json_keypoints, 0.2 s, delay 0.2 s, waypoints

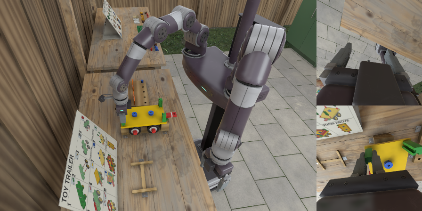R 527 -45 920, 1 -1 -100, -25 -97 1, 19. L 319 412 981, 0 0 -100, 1 -100 0, 94. Base. Camera 673 668 1693, -31 -65 -69, -91 41 3
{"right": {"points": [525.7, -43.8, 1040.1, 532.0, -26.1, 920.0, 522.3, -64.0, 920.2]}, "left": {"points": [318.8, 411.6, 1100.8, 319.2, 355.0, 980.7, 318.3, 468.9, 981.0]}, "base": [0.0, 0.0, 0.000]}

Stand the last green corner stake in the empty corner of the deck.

{"right": {"points": [525.3, -43.7, 1034.6, 529.5, -35.3, 914.5, 524.5, -54.7, 914.6]}, "left": {"points": [318.9, 411.8, 1100.7, 319.3, 355.2, 980.5, 318.4, 469.1, 980.8]}, "base": [0.0, -0.2, 0.000]}
